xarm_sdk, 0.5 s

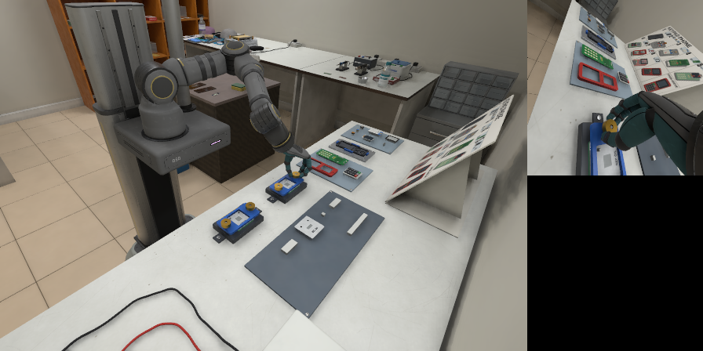R 470 182 840, 0 -1 -100, 65 76 -1, 17, tips 12 23 104, 20 52 105, 5 54 105. Base. Camera 830 -397 1315, -52 62 -59, 74 67 4
arm.set_servo_cartesian([470.4, 181.7, 839.9, -179.7, 0.1, 139.5])
arm.set_gripper_position(180)
arm.move_thumb(12.0, 23.4, 104.0)
arm.move_index(20.3, 52.3, 104.8)
arm.move_middle(5.3, 53.8, 105.2)
base.move(0.0, 0.0, 0.0)

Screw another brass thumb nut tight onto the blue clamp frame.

arm.set_servo_cartesian([470.0, 181.5, 840.5, -179.7, 0.1, 119.4])
arm.set_gripper_position(22)
arm.move_thumb(14.8, 34.6, 100.8)
arm.move_index(19.3, 47.1, 103.1)
arm.move_middle(4.9, 47.6, 103.0)
